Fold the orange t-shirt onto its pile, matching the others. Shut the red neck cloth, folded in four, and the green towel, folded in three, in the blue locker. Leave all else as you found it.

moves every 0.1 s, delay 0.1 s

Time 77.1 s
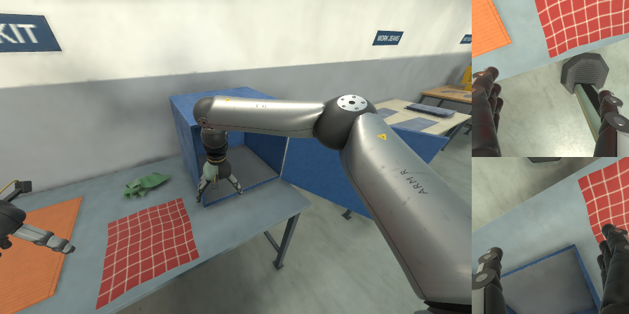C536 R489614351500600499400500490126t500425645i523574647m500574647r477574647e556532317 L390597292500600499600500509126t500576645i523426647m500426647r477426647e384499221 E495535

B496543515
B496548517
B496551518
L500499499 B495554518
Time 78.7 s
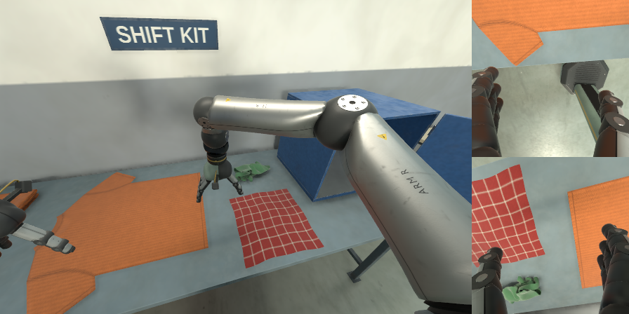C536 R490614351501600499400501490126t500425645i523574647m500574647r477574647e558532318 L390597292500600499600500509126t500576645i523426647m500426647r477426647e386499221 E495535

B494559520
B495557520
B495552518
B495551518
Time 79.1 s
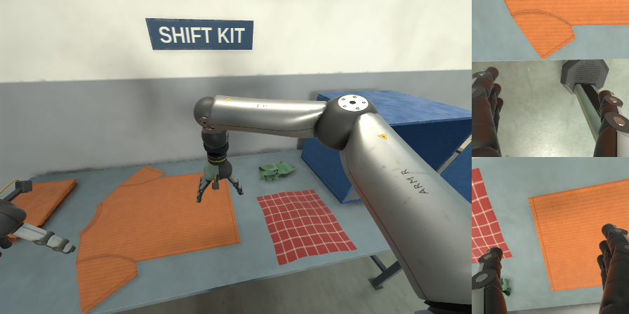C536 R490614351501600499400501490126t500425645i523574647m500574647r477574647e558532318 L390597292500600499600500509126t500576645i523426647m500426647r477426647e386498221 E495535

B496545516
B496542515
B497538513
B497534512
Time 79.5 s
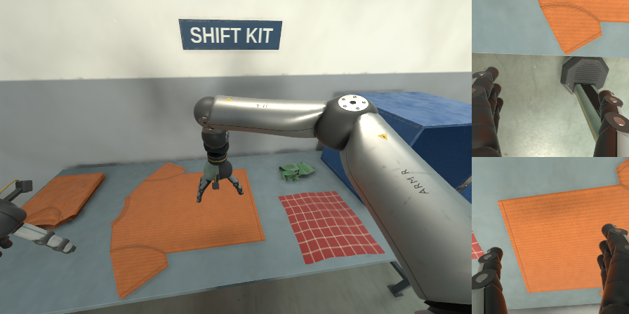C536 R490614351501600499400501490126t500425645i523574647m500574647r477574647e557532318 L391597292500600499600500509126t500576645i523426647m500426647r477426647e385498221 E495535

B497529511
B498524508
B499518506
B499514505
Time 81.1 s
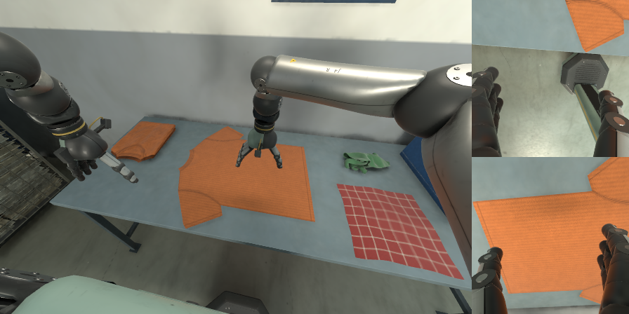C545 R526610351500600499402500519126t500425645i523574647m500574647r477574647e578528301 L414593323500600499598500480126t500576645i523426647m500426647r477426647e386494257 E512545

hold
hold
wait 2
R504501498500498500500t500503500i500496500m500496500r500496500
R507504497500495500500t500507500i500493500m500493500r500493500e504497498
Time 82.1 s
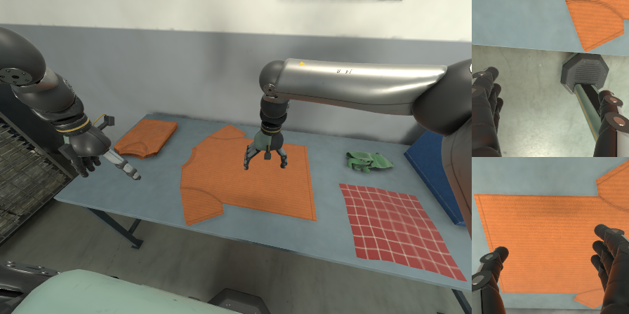C546 R532613349501600499400501506108t500436646i523561647m500561647r477561647e583524298 L414593324500600499598500480126t500576645i523426647m500426647r477426647e386494257 E512545

R520513493500484501500t500506499i500489499m500489499r500489499e515498495
R521512493500484501500t500506500i500489500m500489500r500489500e516500495
R521513493501484500500t500507500i500489500m500489500r500489500
R520513493501484500500t500508499i500489500m500489500r500489500
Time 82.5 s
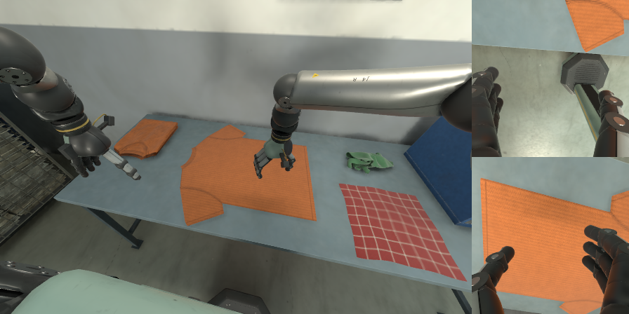C546 R541619347500600499402500482088t500443645i523549646m500549646r477549646e590523295 L414592324500600499598500480126t500576645i523426647m500426647r477426647e386494257 E512545

R520513493500484500500t500509500i500489500m500489500r500489500
R520513493500484500500t500510500i500488500m500488500r500488500
R521513492500484500500t500510500i500489500m500489500r500489500
R520512493500485500500t500510500i500495500m500495500r500495500
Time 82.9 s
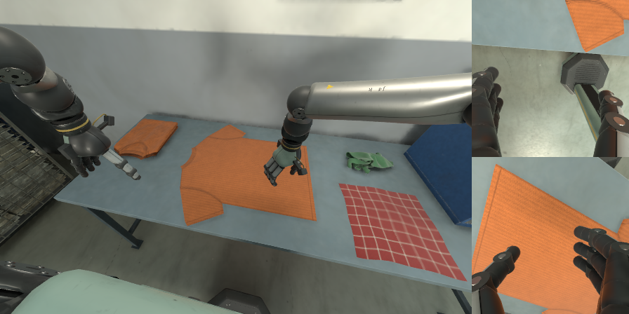C546 R550626344500600500411500455062t500454645i523534646m500534646r477534646e597525293 L414592324500600499598500480126t500576645i523426647m500426647r477426647e386494257 E512545

R521512493500485500500t500510500i500496500m500496500r500496500
R520513493500484500500t500510500
R520513493501484500500t500502500
R520513493501485500500t500511498i500493499m500493499r500493499
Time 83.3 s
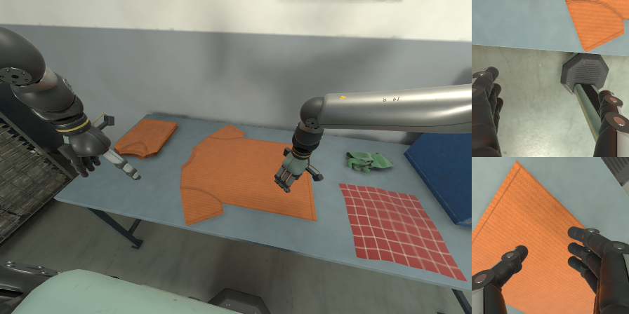C546 R559632342500600500424500435049t500463645i523530647m500530647r477530647e603526291 L414592324500600499598500480126t500576645i523426647m500426647r477426647e386494257 E512545

R520513493500485500500t500502500i500499500m500499500r500499500
R521513493500484500500t500502500
R520513493500484500500t500501500i500503500m500503500r500503500e514510495
R521513493500484500500t500502500i500502500m500502500r500502500e515513495
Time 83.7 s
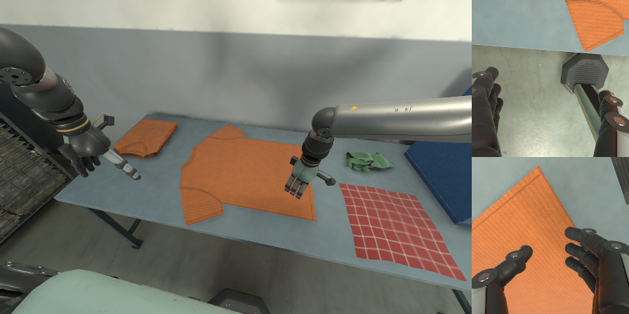C546 R567638339500600500442500419045t500466645i523529646m500529646r477529646e609529288 L414592324500600499598500480126t500576645i523426647m500426647r477426647e386494258 E512545

R521513493500484500500e515512494
R520513493500485500500e514513494
R520513493500485500500e512510494
R520512493501485500500e513511493
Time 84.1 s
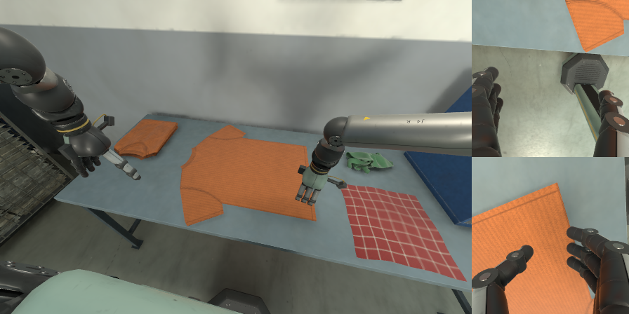C546 R576644337500600500463500407044t500468645i523530646m500530646r477530646e615534285 L414593324500600499598500480126t500576645i523426647m500426647r477426647e386495258 E512545

R517510494501486500500e511510494
R514509495500489500500e509510495
R510506497500493500500e506509497
R506503497500495500500e505509498
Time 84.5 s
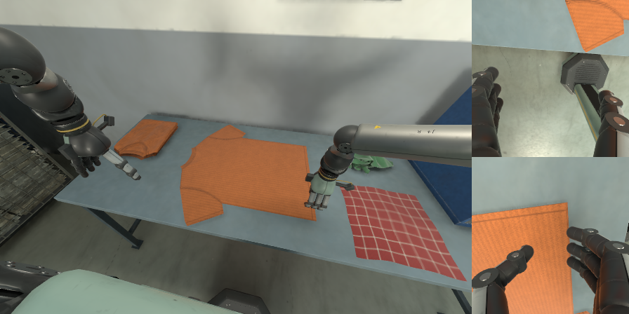C546 R582648335500600500478500402044t500468645i523530646m500530646r477530646e620538283 L414592324500600499598500480126t500576645i523426647m500426647r477426647e386494258 E512545

R503501498
hold
hold
hold
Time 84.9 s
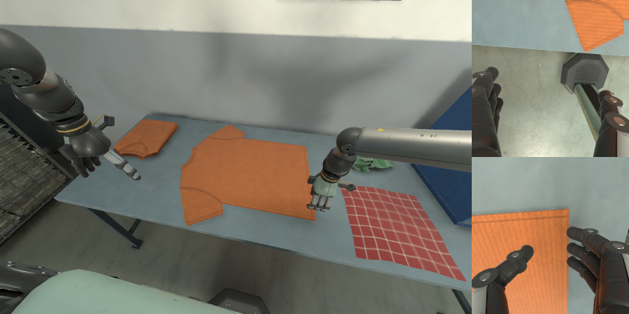C546 R583649335500600500481500402044t500468645i523530646m500530646r477530646e621539282 L414593324500600499598500480126t500576645i523426647m500426647r477426647e386495258 E512545

hold
hold
R500498498
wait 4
L499500499500498499500
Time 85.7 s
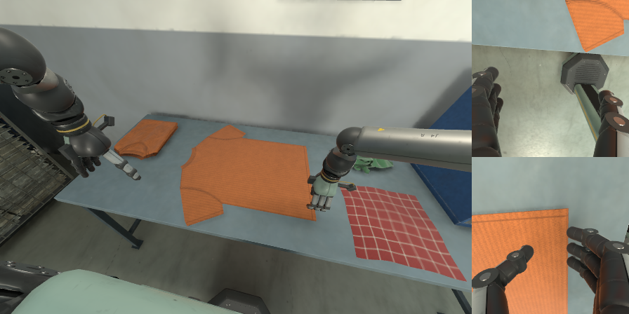C546 R583649335500600500481500402044t500468645i523530646m500530646r477530646e621539282 L414593324500600499598500480126t500576645i523426647m500426647r477426647e386495258 E512545

L497501498501496499500
L495503497501494498500
L494505497501491497500
L493508497501488496500
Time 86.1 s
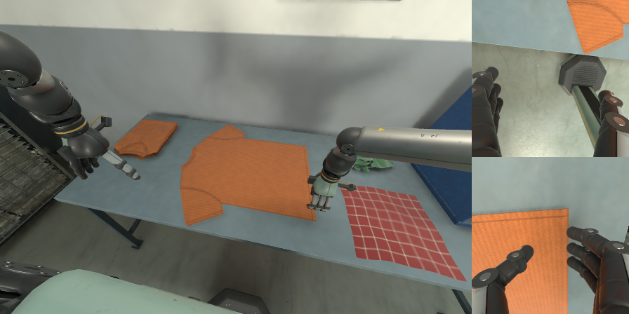C546 R583649335500600500481500402044t500468645i523530646m500530646r477530646e621539282 L413594323502600500599498487126t500576645i523426647m500426647r477426647e382498256 E512545

L492510497501486495500
L492513497501483494500
L494516496500481493500e481526493
L497519496500481492500e480531494
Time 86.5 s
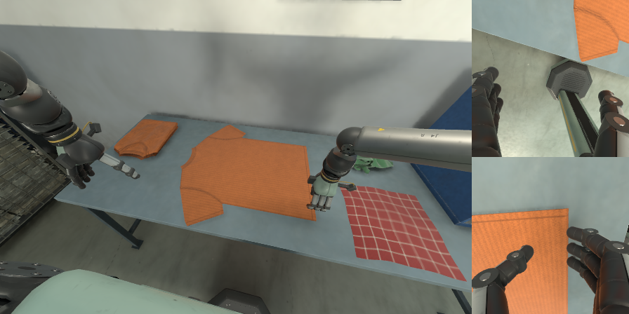C546 R583649335500600500481500402044t500468645i523530646m500530646r477530646e621539282 L409600322512599503598488514126t500576645i523426647m500426647r477426647e375506252 E512545

L500522496499480491500e480533494
L504525497497480491500e481535499
L509529497496479490500e483540503
L515530498495480490500e484542505
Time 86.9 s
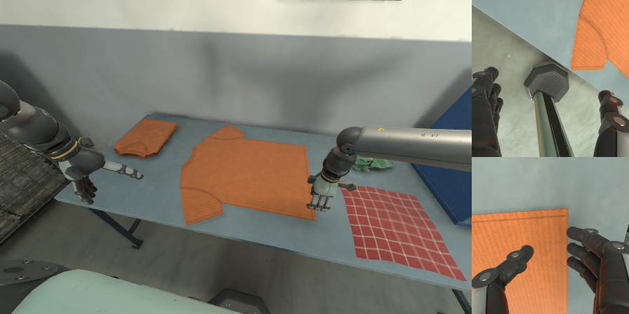C546 R583648335500600500481500402044t500468645i523530646m500530646r477530646e621539282 L411612322525597505587476544126t500576645i523426647m500426647r477426647e367522250 E512545

L521531499493481490500e486544510
L527531500492482490500e490544515
L533530500491483491500e493544519
L538529500490484493500e497542525
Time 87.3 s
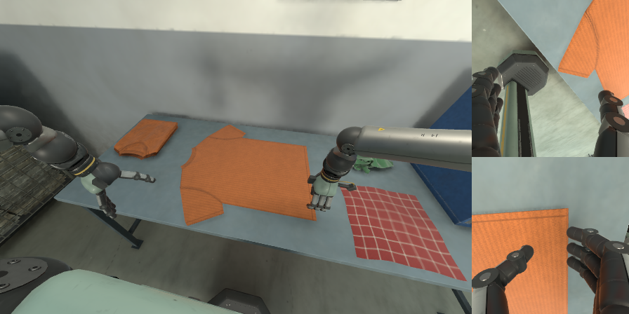C546 R583648335500600500481500402044t500468645i523530646m500530646r477530646e621539282 L423626322538592502566471569126t500576645i523426647m500426647r477426647e363541255 E512545

L541527500490486495500e501540530
L543524499490488496500e505535532
L544521500490490498500e508530536
L543520498490491500500e512525538
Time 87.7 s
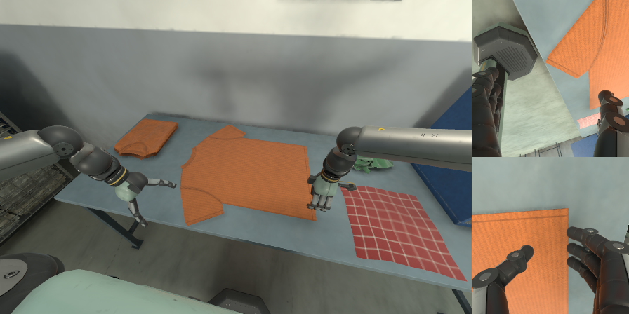C546 R583648335500600500481500402044t500468645i523530646m500530646r477530646e621539282 L441637322543590495550480584126t500576645i523426647m500426647r477426647e364556269 E512545

L541516498491492502500e515517540
L537513498492493504500e518511540
L533512498494494506500e521507541
L527511498495494508500e522501538
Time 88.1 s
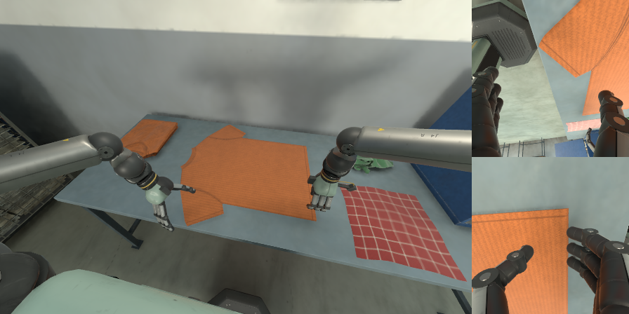C546 R583648334500600500481500402044t500468645i523530646m500530646r477530646e621539282 L457644321539591489541494591126t500576645i523426647m500426647r477426647e372561286 E512545

L522509499497494509500e524494538
L516507500498494510500e524491534
L510506502499495511500e524488531
L505505504501495511500e523485529
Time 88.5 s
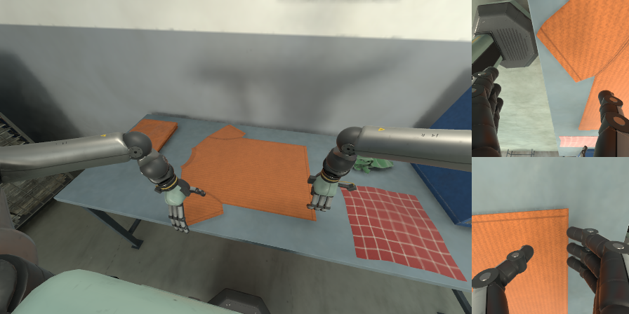C546 R583649334500600500481500402044t500468645i523530646m500530646r477530646e621539282 L464648322528595488534502594126t500576645i523426647m500426647r477426647e382558300 E512545

L501503505502494511500e522483523
L499501506503495510500e520482520
L496501507504495510500e521482518
L494499507504495509500e518485514
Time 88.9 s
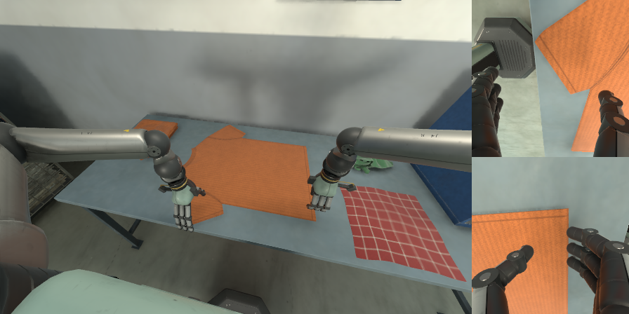C546 R583648334500600500481500402044t500468645i523530646m500530646r477530646e621539282 L463649325511599494525503597126t500576645i523426647m500426647r477426647e390550308 E512545

L494498507503496508500e516487512
L494499506503497506500e513488509
L495498505503497505500e511490507
L496498503502498503500e507493504
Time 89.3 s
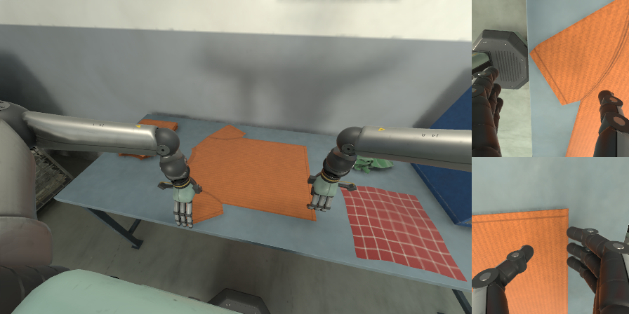C546 R583649334500600500481500402044t500468645i523530646m500530646r477530646e621539282 L460649328503600498520501598126t500576645i523426647m500426647r477426647e395544312 E512545

L498499501501499502500
hold
L500499499
hold
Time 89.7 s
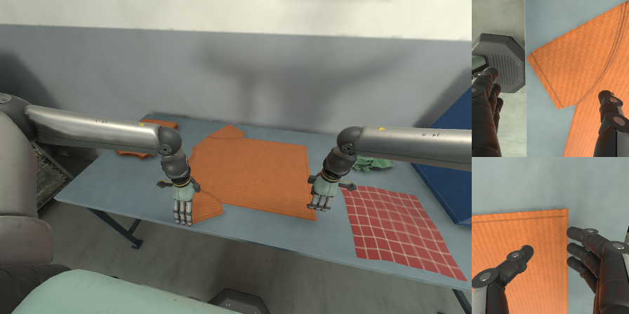C546 R583648334500600500481500402044t500468645i523530646m500530646r477530646e621539282 L459649329500600500519500598126t500576645i523426647m500426647r477426647e396543312 E512545

hold
hold
hold
L499499498
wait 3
R500501499 L500500499t500496500i500504500m500504500r500504500
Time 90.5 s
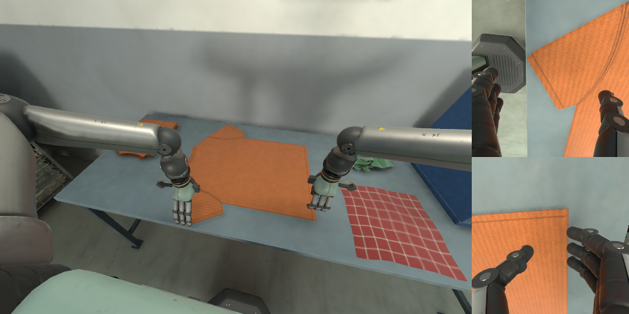C546 R583648334500600500481500402044t500468645i523530646m500530646r477530646e621539282 L459649329500600500519500598126t500576645i523426647m500426647r477426647e396543312 E512545

R500504498 L499503499t500493500i500507500m500507500r500507500
R501507498 L497506500t500490500i500510500m500510500r500510500
R501508498499500500500 L496508500499500500500t500490500i500510500m500510500r500510500
R500510498 L495510500t500491500i500510500m500510500r500510500
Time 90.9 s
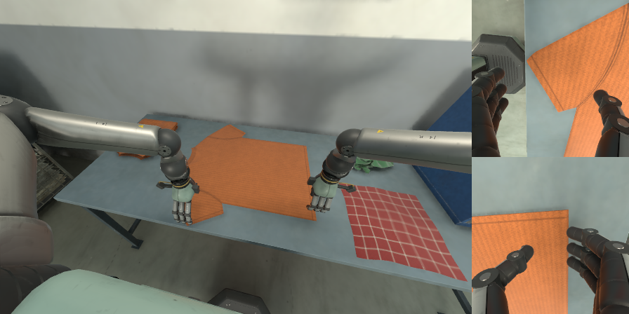C546 R583651334500600499481499402044t500468645i523530646m500530646r477530646e620541282 L458651329500600499519501598112t500566645i523437647m500437647r477437647e395545312 E512545

R500512498 L495511500t500492500i500510500m500510500r500510500
R501513498499500500500 L496512500499500501500t500494500i500511500m500511500r500511500
R501513498 L497512500t500494500i500511500m500511500r500511500
R501513498 L498512500t500493500i500511500m500511500r500511500
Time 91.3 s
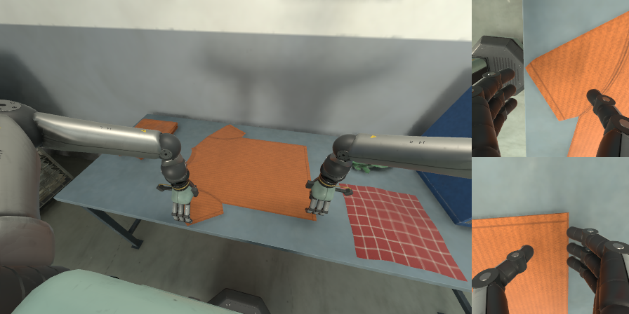C546 R583658334500600498481498402044t500468645i523530646m500530646r477530646e619544284 L456657330499600498519503598089t500557646i523451647m500451647r477451647e396547313 E512545

R501513498499500500500 L498512500499500500500t500492499i500511500m500511500r500511500
R500512499 L499512499t500492499i500512500m500512500r500512500
R500513499 L500513499t500491500i500512500m500512500r500512500
R500514498 L500513499t500490500i500511500m500511500r500511500
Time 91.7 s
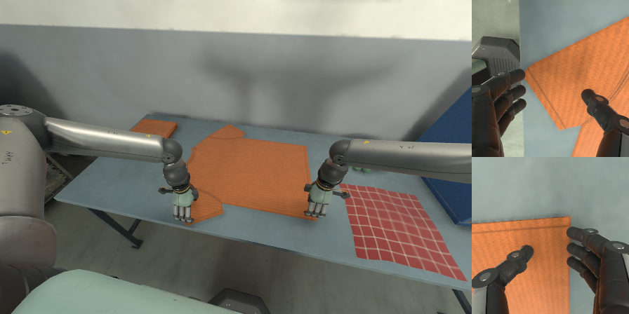C546 R583664333500600497481497402044t500468645i523530646m500530646r477530646e619548285 L456663330499600496519504598066t500549645i523464647m500464647r477464647e397551314 E512545

R500512499 L500512499t500490500i500505500m500505500r500505500
R500510499 L500511499t500490500i500504500m500504500r500504500e501510502
R500509499e498504503 L500509499t500490500e500512500
R500505499 L500505499t500494500i500501500m500501500r500501500
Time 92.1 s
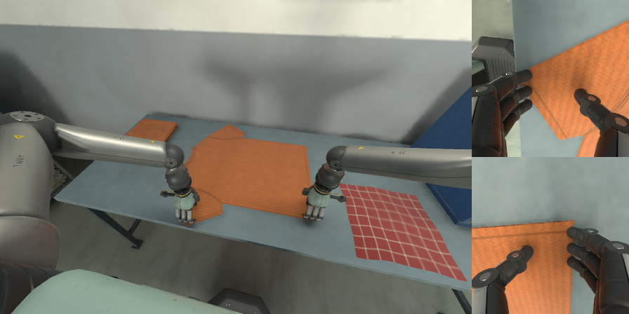C546 R583668333500600497481497402044t500468645i523530646m500530646r477530646e617551286 L455668330499600496519504598052t500539645i523469647m500469647r477469647e397555314 E512545

R500503499 L500503499t500493499i500505499m500505499r500505499
Lt500499500i500501500m500501500r500501500
Lt500496500
hold
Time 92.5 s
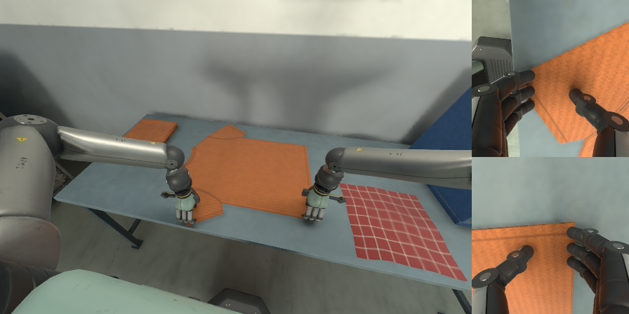C546 R583669333500600497481497402044t500468645i523530646m500530646r477530646e617551286 L456669330499600497519504598045t500533645i523471647m500471647r477471647e397555314 E512545

Li500499500m500499500r500499500
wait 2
R501500499 L500500499
R501501499 L500501499
R500501499 L500501499
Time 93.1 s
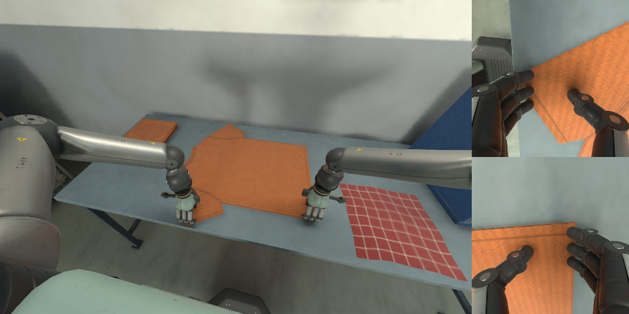C546 R583669333500600497481497402044t500468645i523530646m500530646r477530646e617551286 L455669330499600497519504598044t500532645i523470647m500470647r477470647e397556314 E512545

R500501499 L500501499
R500501499 L500502499
R500501499 L500502499
L500501499
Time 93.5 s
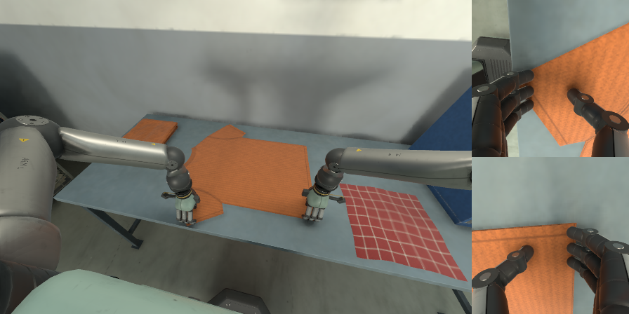C546 R583670334500600497481497402043t500469645i523530646m500530646r477530646e617552287 L455670330499600497519503598044t500532645i523470647m500470647r477470647e398556314 E512545

R500502498 L500501499
hold
L500501499
L500502499
Ri500500501
Rt500499501
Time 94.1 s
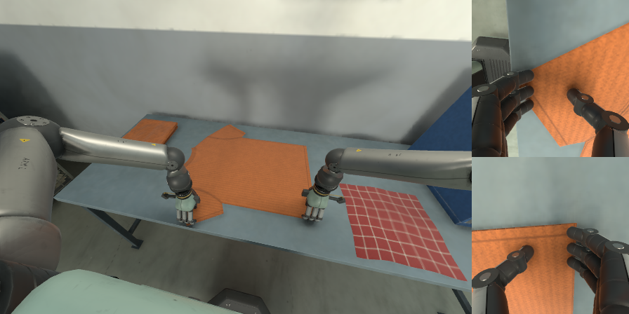C546 R583670334500600497481497402044t500468645i523530647m500530646r477530646e617552287 L456670330499600497519503598044t500531645i523470647m500470647r477470647e398556315 E512545

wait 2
Rt500503500i500497500m500497500r500497500 Lt500497500i500504500m500504500r500504500
Rt500505500i500494500m500496500r500496500 Lt500495500i500505500m500505500r500505500
Rt500505500m500496500r500496500 L500501498i500505500m500505500r500505500
Rt500505500i500495500m500496500r500496500 Lt500495500i500505500m500505500r500505500
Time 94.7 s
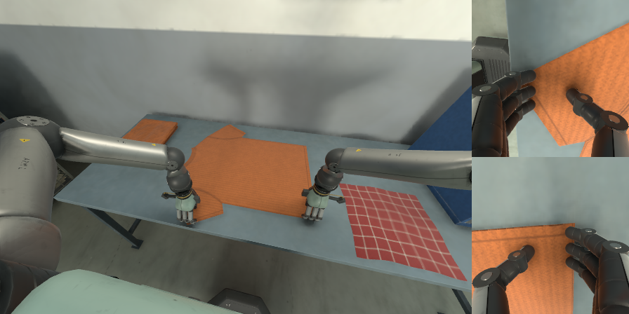C546 R583670334500600497481497402038t500471645i523526647m500527646r477527646e617552287 L456670330499600497519503598037t500529645i523474647m500474647r477474647e398556315 E512545

R500501498t500505500i500495500m500496500r500496500 Lt500495500i500505500m500505500r500505500
Rt500505500i500495500m500496500r500496500 Lt500495500i500505500m500505500r500505500
Rt500505500i500495500m500496500r500496500 Lt500495500i500505500m500505500r500505500
R500502498t500505500i500495500m500496500r500496500 L500502498t500495500i500505500m500505500r500505500
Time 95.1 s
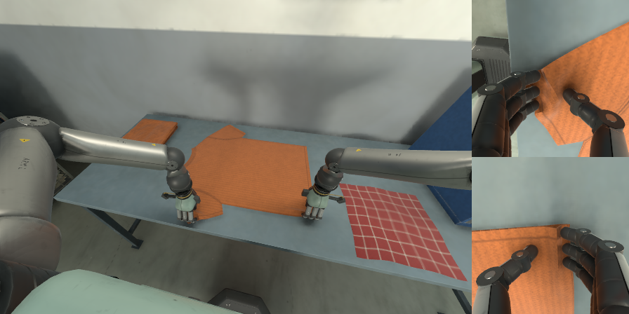C546 R583669334500600497481497402028t500476645i523520647m500522646r477522646e617552287 L456670330499600497519503598026t500524645i523480647m500480647r477480647e398556315 E512545

Rt500505500i500495500m500496500r500496500 Lt500495500i500505500m500505500r500505500
Rt500505500i500495500m500496500r500496500 Lt500495500i500505500m500505500r500505500
Rt500505500i500495500m500496500r500496500 Li500505500m500505500r500505500
Rt500505500i500495500m500496500r500496500 Lt500496500i500506500m500506500r500505500
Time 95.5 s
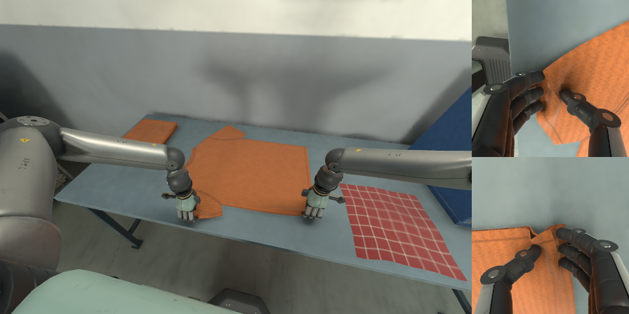C546 R583670334500600497481497402019t500481645i523514646m500517646r477517646e617552287 L456670330499600497519503598017t500520645i523486647m500486647r477486647e398556315 E512545

Rt500505500i500495500m500496500r500496500 Lt500496500i500506500m500506500r500505500
Rt500505500i500495500m500496500r500496500 Lt500496500i500506500m500506500r500505500
Rt500505500i500495500m500496500r500496500 L499501499t500496500i500506500m500506500r500505500
Rt500505500i500496500m500496500r500496500 Lt500496501i500506500m500506500r500505500
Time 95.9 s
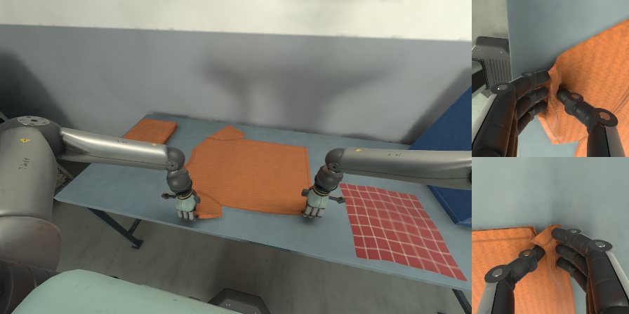C546 R583670334500600497481497402011t500485645i523509646m500513646r477514646e617552287 L456670330499600497519503598008t500517645i523492647m500492647r477491647e398556315 E512545

Rt500505500i500496500m500496500r500496500 Lt500496501i500506500m500506500r500505500
Rt500505500i500496500m500496500r500496500 Lt500495500i500506500m500506500r500505500
Rt500505500i500496500m500495500r500496500 L500502498t500494500r500505500
Rt500505500i500495500m500495500r500495500 Lt500498499i500502499m500503498r500501499
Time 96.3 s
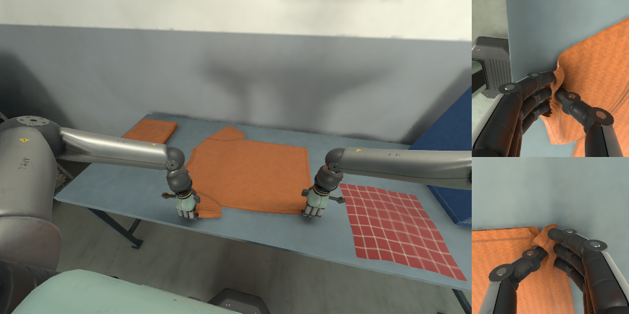C546 R583669334500600497481497402004t500489645i523505647m500510647r477509647e617552287 L456670330499600497519503598002t500514646i523499647m500495648r477496647e398556315 E512545

Rt500501500i500495500m500494500r500495500 Lt500487495i500507497m500509496r500506497
Rm500496499r500495500 Lt500476488i500512494m500515493r500511495
Rm500499499r500494500 Lt500470483i500515492m500520491r500515493
Rt500501499m500499499r500494500
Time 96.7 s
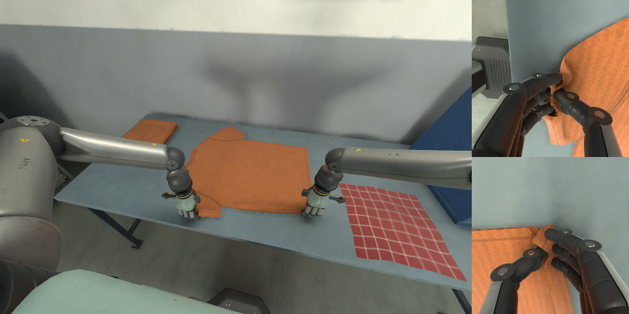C546 R583669334500600497481497402003t500488646i523502647m500509647r477506647e617552287 L456670331499600497519503598000t500512645i523508643m500494648r477505643e398556315 E512545

Rt500504498m500497499r500499499 Li500506496r500507496
R501502499t500511495i500495497m500493497r500496497 L500501498i500502499m500521490
R500499498t500521489i500490495m500487495r500491495 L499498497
R500495496t500529483i500485492m500483492r500486492 L499495495
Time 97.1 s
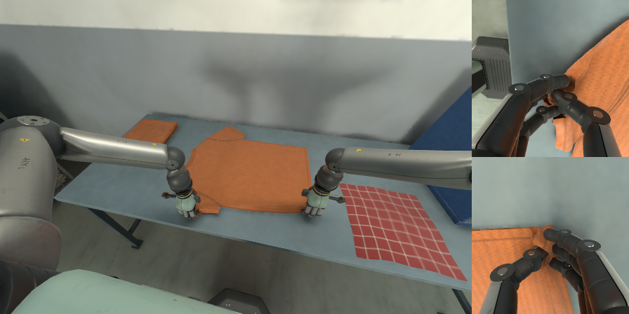C546 R583669333500600497481497402001t500491644i523498645m500509647r477502645e617551287 L456670330499600497519503598000t500508644i523513639m500491649r477510640e397556314 E512545

R499491494i500488494 L499490493m500524489
R499490490t500525484i500492496m500481492r500492495 L498487490
R498491485499500501500i500496498r500494497 L497488485t500479487
R497494481 L496490480
